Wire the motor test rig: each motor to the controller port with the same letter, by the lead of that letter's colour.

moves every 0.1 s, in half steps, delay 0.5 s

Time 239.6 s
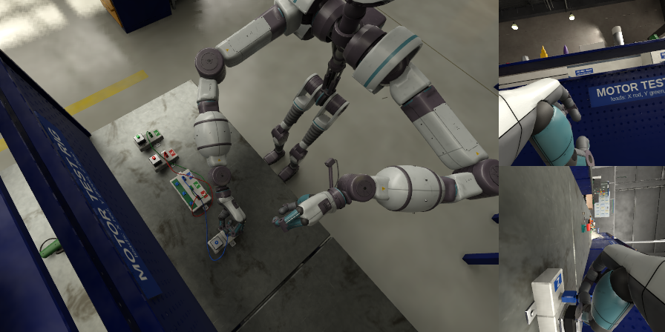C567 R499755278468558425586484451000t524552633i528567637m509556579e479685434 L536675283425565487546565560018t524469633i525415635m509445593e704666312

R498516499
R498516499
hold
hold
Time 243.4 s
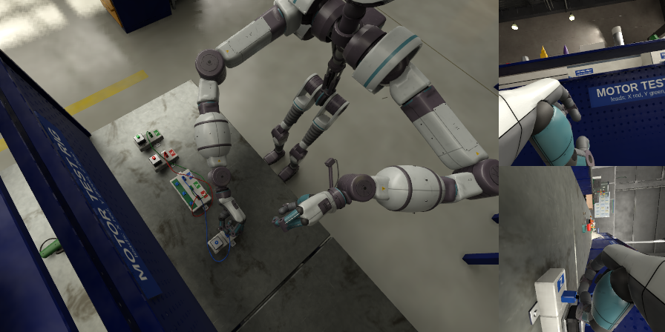C567 R500756278468558425586484451000t523552633i529565636m509556579e479686434 L536674283425565487546565560018t524469633i525415635m509445593e704666313

R502498504
R514476534
R525452564
R523438583498504496500
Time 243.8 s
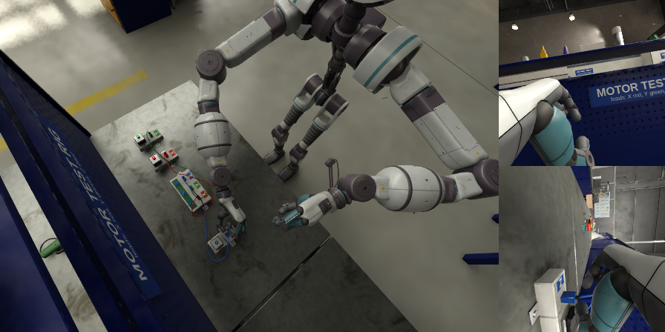C567 R500756278468558425586484451016t524533635i525584635m509555592e479686434 L536675283425565487546565560018t524469633i525415635m509445593e704666313

R515440589498506490500
R497446587494512482500
R479450581492518475500e461506599
R467460573491522472500
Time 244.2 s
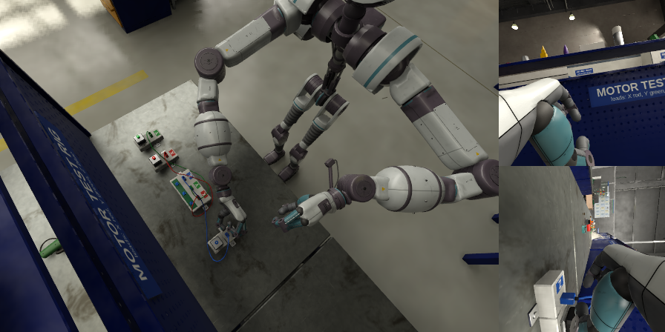C567 R501754280468558425586484451017t524532633i525585636m509555593e477683436 L536675283425565487546565560018t524469633i525415635m509445593e704666313

R462460567490522471500t500498500i500501500
R461466564490522471500t500495500i499505499
R460466563490524471500t500491501i499508500
R458466559489524473500t497490507i498510506
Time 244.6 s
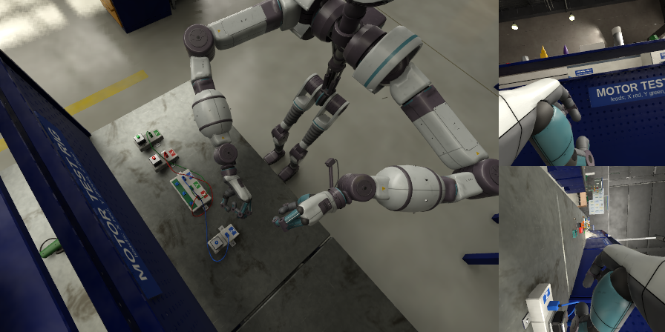C567 R504741298468557425582477447017t524532633i525585636m509555593e466673453 L536674283425564487546566560018t524469633i525415635m509445593e704666313

R458468559487524472500t497491510i498509510
R458470559488522470500e506546585
R457468560490522471500t500497503
R455464562489524473500t501499501
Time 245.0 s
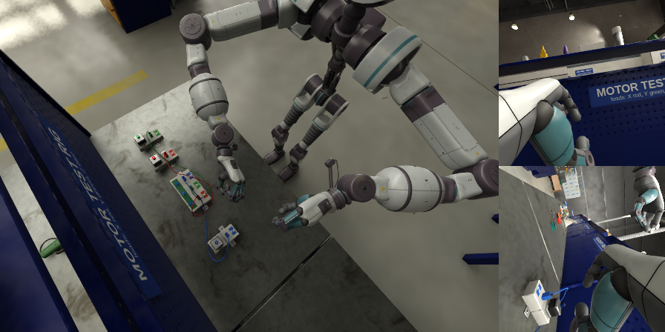C567 R497732313468560426565458437020t524530633i525587635m509555593e461679473 L536675283425565487546565560018t524469633i525415635m509445593e704666313

R457466566489524473500
R453462570489524473500
R448458574490524471500e512504581
R446458577491522472500e510494583
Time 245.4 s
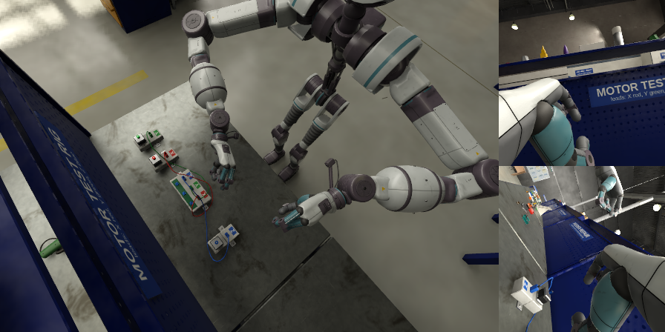C567 R488725326468561427543441432038t521519642i523599644m509555593e461688492 L536675283425565487546565560018t524469633i525415635m509445593e704666313

R444454578490522474500e513490583
R446458580490520477500e514486581
R444452578491520480500e516476579
R446458580492518478500e517472578
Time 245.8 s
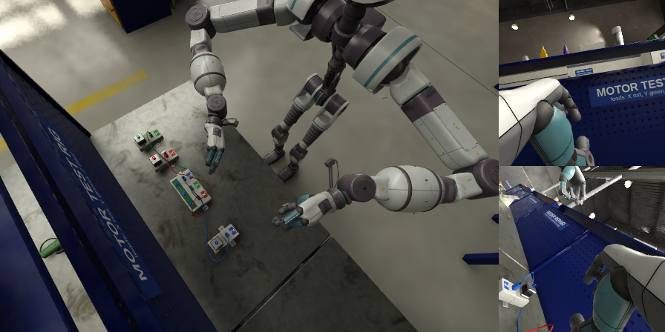C567 R478717340469562428518429432038t522518643i523599645m509555593e463693509 L536675283425564487546565560018t524469633i525415635m509445593e704666313

R446454580492518478500
R444456578494518479500
R444454578492516481500
R444454578494516479500
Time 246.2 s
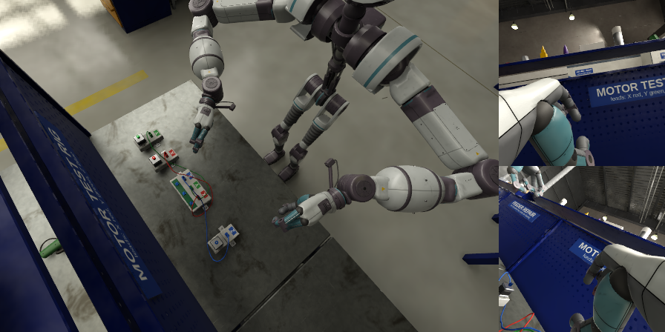C567 R467707357470563428493423436039t522518643i523599645m509555593e466690527 L536675283425564487546565560018t524468633i525415635m509445593e704666313

R446454580494518479500e524450569
R446452580494518479500e527446565
R446454580492518481500e530450565
R446454580492516481500
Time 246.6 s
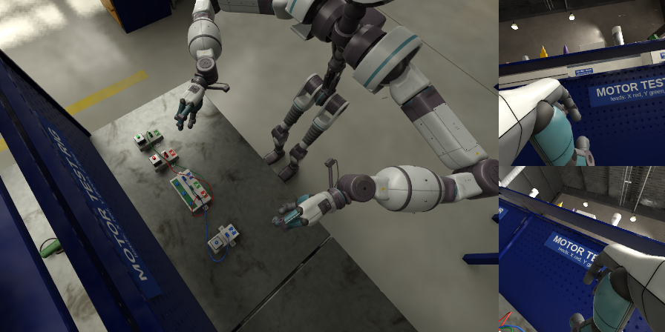C567 R455697375471564429472423443039t522518643i523599645m509555593e470683544 L536675283425565487546565560018t524469633i525415635m509445593e704666313

R443454580494516479500
R443450580494518479500
R450458575495516481500
R470474547496510489500
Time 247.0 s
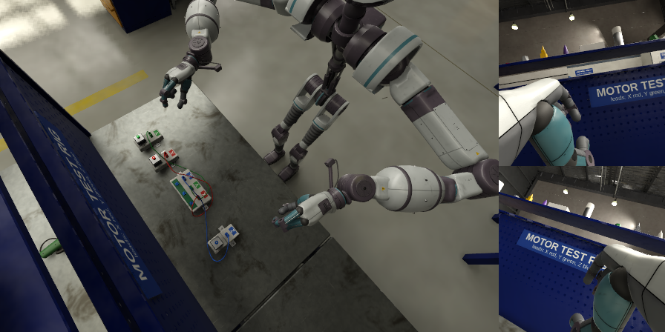C567 R443687392472564429454426451039t522518643i523599645m509555593e475673559 L536675283425564487546565560018t524469633i525415635m509445593e704666313

R487490516
hold
hold
hold
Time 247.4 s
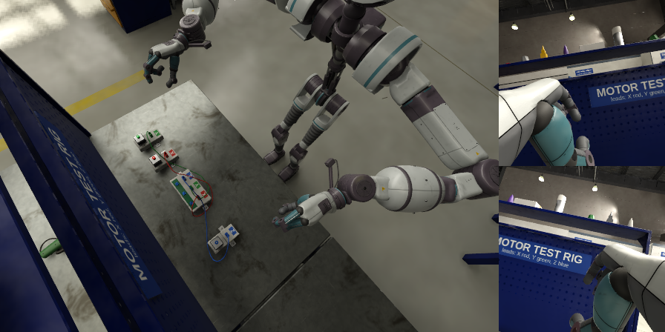C567 R432677409473565429437432462039t522518643i523599645m509555593e483664571 L536675283425564487546565560018t524468633i525415635m509445593e704666313

R502500501
hold
R500500503
hold
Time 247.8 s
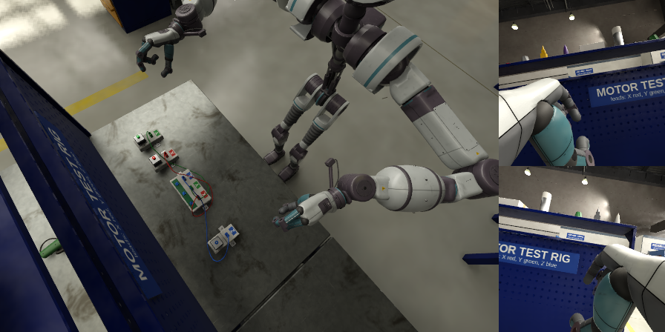C567 R428674415474565428432435466039t522518643i523599645m509555593e485661575 L536675283425565487546565560018t524469633i525415635m509445593e704666313

R500502500
hold
hold
hold
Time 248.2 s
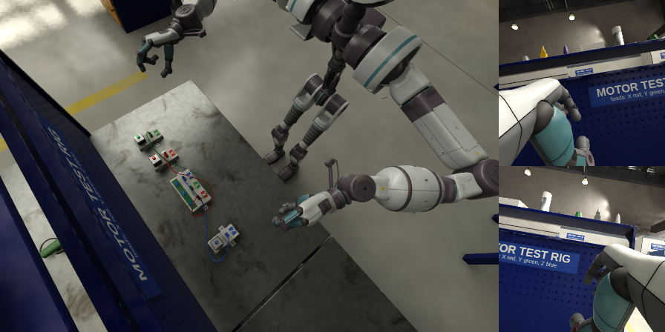C567 R428674415473565429433434466039t522518643i523599645m509555593e485661575 L536675283425565487546565560018t524469633i525415635m509445593e704666312

hold
hold
hold
hold
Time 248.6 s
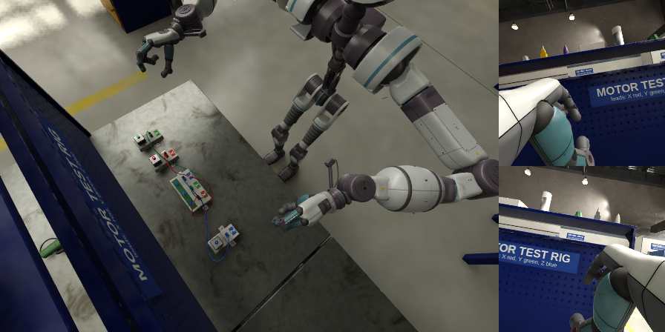C567 R428674415473565429433434466039t522518643i523599645m509555593e486660575 L536675283425565487546565560018t524469633i525415635m509445593e704666312

hold
hold
hold
hold
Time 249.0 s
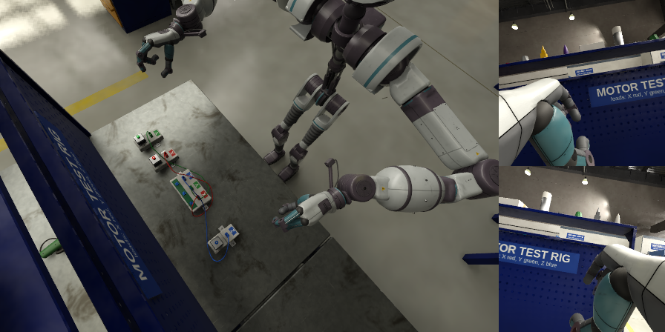C567 R428674415473565429433434466039t522518643i523599645m509555593e486660575 L536675283425565487546565560018t524468633i525415635m509445593e704666312

hold
hold
hold
hold
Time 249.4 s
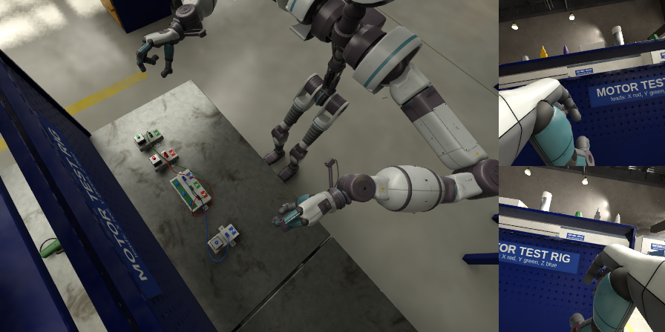C567 R428674415473565429433434466039t522518643i523599645m509555593e486660575 L536675283425565487546565560018t524469633i525415635m509445593e704666312

done
